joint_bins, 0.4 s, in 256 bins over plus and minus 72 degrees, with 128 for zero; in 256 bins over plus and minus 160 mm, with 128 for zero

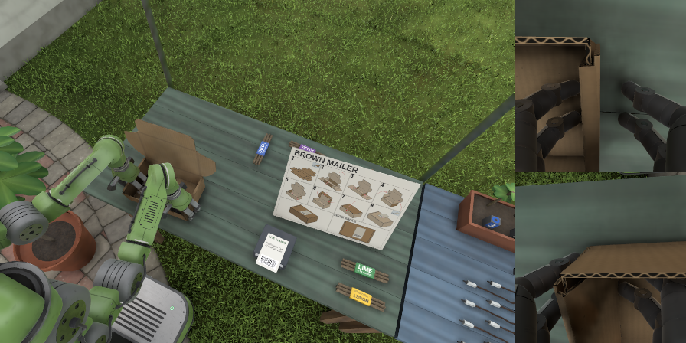R joints -13 -18 64 52 34 -124 -35, 472 -147 23, 0 -17 -99, 0 99 -17, 33, tips 18 -25 147, 18 25 147, -18 26 147, -18 -24 147. L joints -14 -12 56 56 43 -124 -29, 484 96 21, 0 0 -100, -6 100 0, 39, tips 18 28 147, 18 -27 146, -18 -28 146, -18 28 146. Torso joints 791. Base. Camera 201 -523 1079, 45 17 -88, 42 -91 3

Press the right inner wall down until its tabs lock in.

128 128 128 128 128 128 128 68 128 128 128 128 128 128 128 127 127 128 128 128 126 128 129 128 128 128 130 80 128 128 128 128 128 128 128 128 128 128 128 128 128 128 128 128
